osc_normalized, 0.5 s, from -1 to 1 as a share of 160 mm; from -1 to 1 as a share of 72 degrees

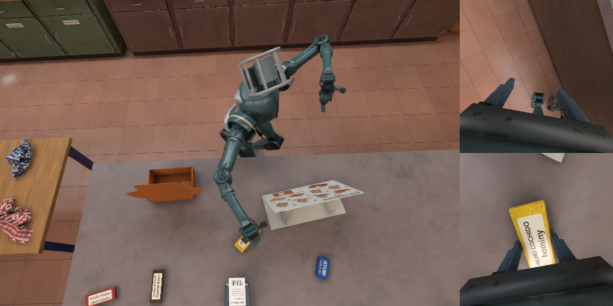R 391 -681 20, -1 -2 -100, 98 -18 -1, 57. L 378 244 88, 27 0 -96, 0 -100 0, 85. Base. Camera 443 -828 1414, -26 32 -91, 83 56 -4

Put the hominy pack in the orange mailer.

[-0.444, 0.281, 0.332, 0.002, -0.005, -0.127, 0.13, 0.000, 0.000, 0.000, 0.000, 0.000, 0.000, -0.55, 0.000, 0.000, 0.000]
